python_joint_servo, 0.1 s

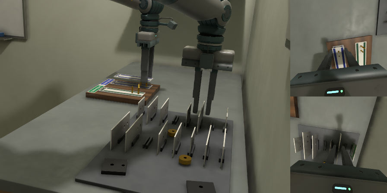R joints 96 41 -113 68 -79 74 -30, 728 -392 53, 0 0 -100, 81 -58 0, 22. L joints 91 3 -102 66 -85 79 -153, 688 -53 57, 0 0 -100, -58 -82 0, 50. Torso joints 784. Base. Camera 292 -1109 338, 33 89 -30, 94 -33 6
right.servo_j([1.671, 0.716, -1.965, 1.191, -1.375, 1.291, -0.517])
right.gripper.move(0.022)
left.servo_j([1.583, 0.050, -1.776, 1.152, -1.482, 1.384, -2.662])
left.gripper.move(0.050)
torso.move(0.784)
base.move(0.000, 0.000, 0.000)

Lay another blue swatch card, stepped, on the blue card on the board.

right.servo_j([1.667, 0.714, -1.965, 1.188, -1.377, 1.287, -0.518])
left.servo_j([1.563, 0.047, -1.784, 1.146, -1.495, 1.368, -2.664])
left.gripper.move(0.044)
